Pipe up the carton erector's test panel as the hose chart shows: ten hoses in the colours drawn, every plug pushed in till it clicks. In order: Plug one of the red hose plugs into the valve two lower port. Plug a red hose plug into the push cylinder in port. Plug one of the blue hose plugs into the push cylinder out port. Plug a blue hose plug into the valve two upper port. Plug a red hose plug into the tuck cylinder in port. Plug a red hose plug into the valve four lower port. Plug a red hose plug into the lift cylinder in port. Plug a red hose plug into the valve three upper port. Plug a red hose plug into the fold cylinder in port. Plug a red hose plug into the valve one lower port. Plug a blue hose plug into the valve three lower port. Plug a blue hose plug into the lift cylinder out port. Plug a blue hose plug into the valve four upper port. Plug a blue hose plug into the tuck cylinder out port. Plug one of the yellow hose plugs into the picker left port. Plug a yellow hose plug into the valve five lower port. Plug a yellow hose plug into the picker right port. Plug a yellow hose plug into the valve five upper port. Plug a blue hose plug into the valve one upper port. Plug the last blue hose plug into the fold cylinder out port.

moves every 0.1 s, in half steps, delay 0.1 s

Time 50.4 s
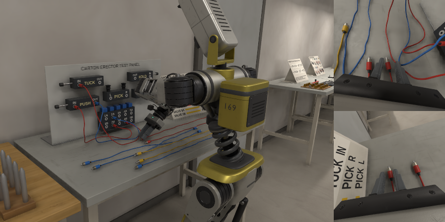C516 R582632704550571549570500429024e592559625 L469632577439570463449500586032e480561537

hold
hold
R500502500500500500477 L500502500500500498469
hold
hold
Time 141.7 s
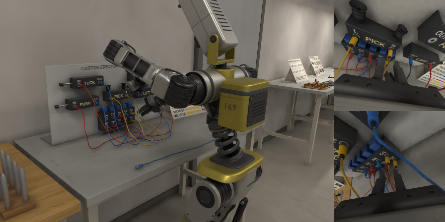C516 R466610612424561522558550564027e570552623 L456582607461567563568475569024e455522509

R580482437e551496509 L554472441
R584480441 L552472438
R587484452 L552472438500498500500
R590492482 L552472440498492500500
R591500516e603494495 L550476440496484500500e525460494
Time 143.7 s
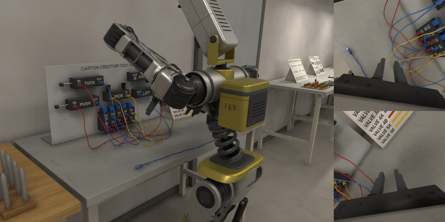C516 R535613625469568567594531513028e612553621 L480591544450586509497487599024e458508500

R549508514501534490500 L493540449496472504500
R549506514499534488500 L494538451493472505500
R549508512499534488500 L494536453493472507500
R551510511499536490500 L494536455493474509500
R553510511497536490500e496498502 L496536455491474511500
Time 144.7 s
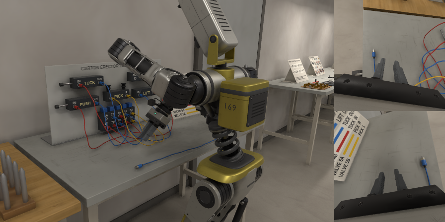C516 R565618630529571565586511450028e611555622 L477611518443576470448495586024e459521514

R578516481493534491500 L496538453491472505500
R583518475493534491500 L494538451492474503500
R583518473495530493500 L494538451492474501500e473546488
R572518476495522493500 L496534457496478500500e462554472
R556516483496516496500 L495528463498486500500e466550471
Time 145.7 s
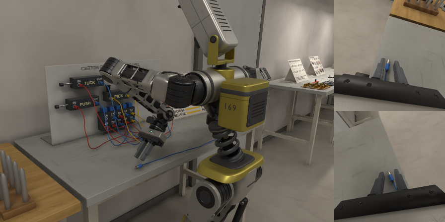C516 R592625623554571545564500423028e626556615 L475625501453570447425500566024e451539511

R498542502 L500540502e498544504
R498542502500502500500 L500542502e492556495
R498532500 L500534500e494542495
R500518498 L500518500
R500506500 L500506500
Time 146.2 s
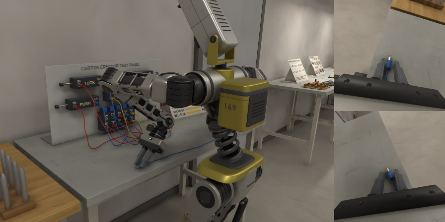C516 R592634623555570545563500422028e622559617 L475634501453570447425500566024e450548511

hold
hold
R500500500500500500472 L500502500500500500476
hold
R500500500
hold
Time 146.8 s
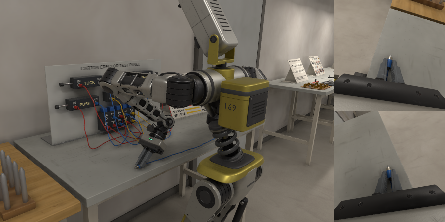C516 R592634623555571545563500422012e621559617 L475634501453570447425500566012e450549511

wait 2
R492476497500496500500 L499478506500510498500
R480452494500490500500 L501456512498518496500
R465438493500482500500 L500450518494526495500
R450434493500474500500e483484511 L498456524492532495500
R436440496500470500500e464482519 L495464532494534495500
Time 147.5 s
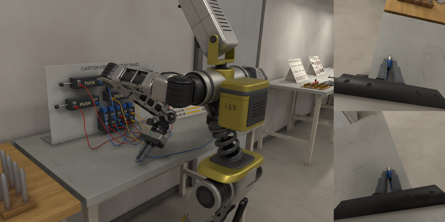C516 R588625622551571549569500428012e622557617 L475626504448570452434503575012e451543512

R426446495500470498500e443478527 L491470535494534497500
R420454495500470498500e431476528 L488476541492536497500
R420458497500470500500e430472522 L488480543492536497500
R420460497500470500500e434472518 L488482543492534497500
R420460495500468500500e437472510 L488486545494534497500
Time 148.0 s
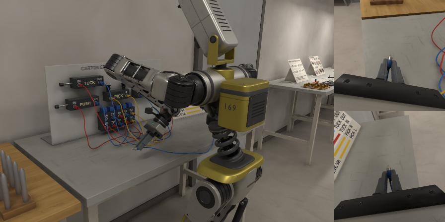C516 R567610621535571561587500450012e607551623 L473618514436570467463510592012e454535515

R420462493500468502500e439462507 L486488547494534499500
R420460493500470502500e442454503 L486488545492536499500
R422460493500470500500e444446499 L488488545492536499500
R424460491500470500500e450448493 L488490545494534499500
R422460491500468500500e455444488 L486490547494534501500
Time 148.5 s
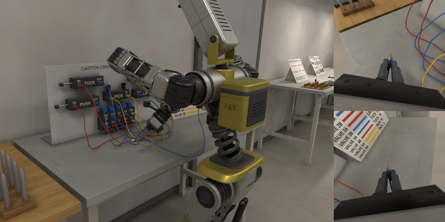C516 R545599619516571569598500478012e590539625 L469615526429569484496518598012e457529517

R422460491500468500500e461448486 L486490545492536501500
R422460491500470500500e465460487 L484492545492536501500
R422460493500470502500 L484494545494534501500
R420458495500468502500 L482494545494534501500
R420460495500468500500 L480494544494536503500
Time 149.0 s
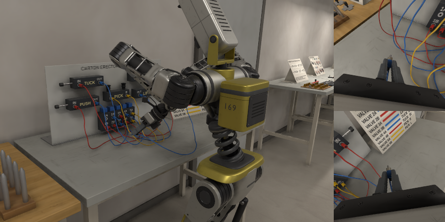C516 R524588616495571571600500507012e580527621 L465612539426567504528525593012e459524516

R418460493502470500500 L478496542494536503500
R418460493500470502500 L476498540494534503500e488496481
R418460495500468502500 L472500542494534503500e476508474
R418458495500468500500 L468504545494534503500e467518467
R418458495500468500500 L454506560498524504500e461536466
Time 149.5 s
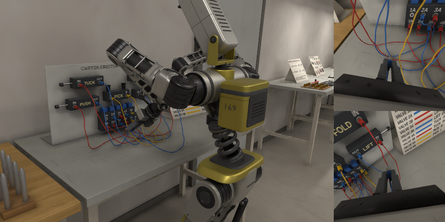C516 R501577614474571566593500537012e573523618 L459611551429566524556532577012e457522512

R418460495500468502500 L443508573500514502500e459556468
R419464503502470502500 L438506583e473548484
R419468511502470502500 L438504583e495528506
R420474523500470500500 L436500583e506518519
R425482533500474500500 L437500579500500500500e508518521
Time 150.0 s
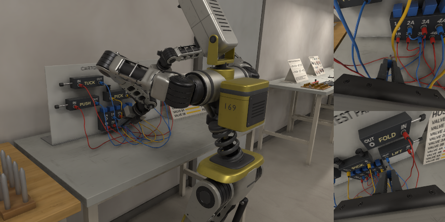C516 R478566614456570556578500562012e567520616 L443613571431565532564535569012e449533507

R440492537500482502500 L444500565e505524516
R461498535 L455500548e497532506
R480500520 L475498528e496522500
R495502506500500500500
hold
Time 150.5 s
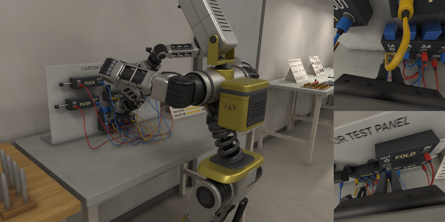C516 R464563622448570549569500572012e562523615 L429613586431565531564535568012e450539510

hold
L500500500
hold
R496500504 L496500504
R485500511500498500500 L487498513
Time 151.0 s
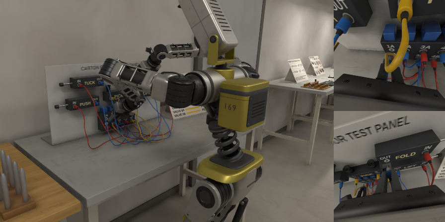C516 R464563622448570549569500572012e562523615 L429613586431565532564535568012e450539510

R478500516 L482498518
R480500518 L482500520
R482500518 L482500518
R478500520 L478500520
R478500522 L478502520
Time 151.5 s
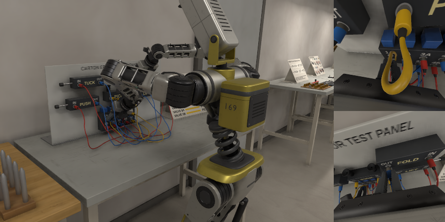C516 R461563625449571548568500573012e559525614 L426613590431566531564535569012e451541512

R480500518 L480502518
hold
hold
hold
R496500504 L494502503
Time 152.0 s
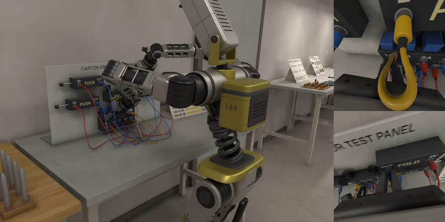C516 R459563627449571548569500573012e557525614 L425613591431566531564535569012e452541513

R502500498 L502502496
R504500496 L504502496
hold
L502500496
hold
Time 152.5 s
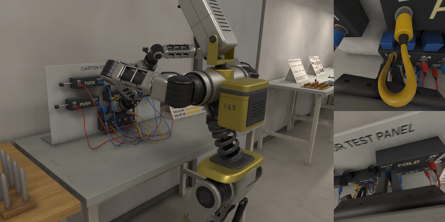C516 R459563627448570549568500573012e559525615 L425613591431565532564534569012e451541512

R502500496498500498511 L502500496498500500512
hold
R502498496500500500500 L502500498
hold
hold
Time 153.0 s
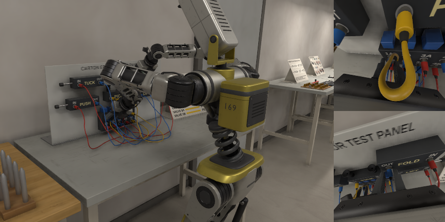C516 R460563626448570548568500573023e559525614 L425613590431565532564535568024e451541512

hold
R517486486 L526492480
R535470469 L550486460
R548456456 L567480446
R553452451 L574478438
R555450447e537464495 L578476435
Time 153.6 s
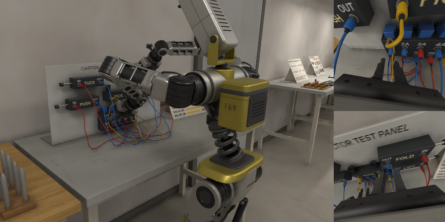C516 R466558620448570548568500573023e564521615 L435610583431565532564535568024e450536509

R557452447e537464493 L578478435
R557454445e535468493 L578478435
R559458443 L578478435
R562464441 L578478433
R562472441 L574478432
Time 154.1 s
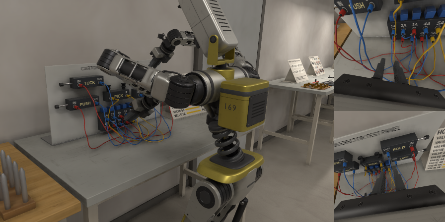C516 R482545605448570549568500573023e574513614 L457604565431565532565535568024e450530506

R553480449 L564482441
R542488462e519480492 L548486454
R522494480 L527492472
R507498493
hold
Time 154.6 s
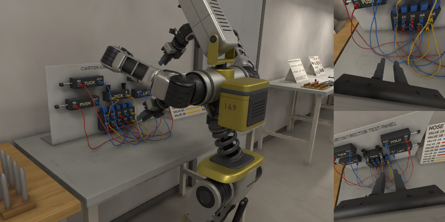C516 R495539593448570549568500573023e579508612 L472600551431565532564535568024e452528509

hold
hold
hold
hold
hold
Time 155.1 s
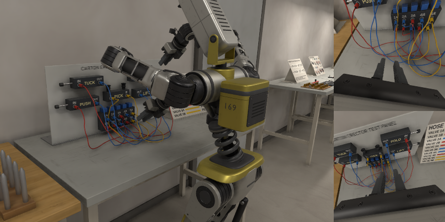C516 R495539593448570548568500573023e579507612 L472600551431565532564535568024e452528509

hold
hold
hold
hold
hold
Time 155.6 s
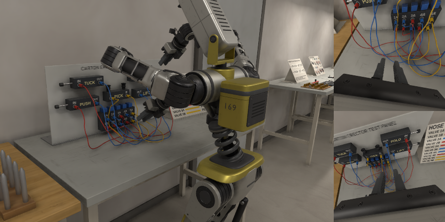C516 R495539593448570548568500573023e579508612 L472600551431565532564535568024e452528509

done
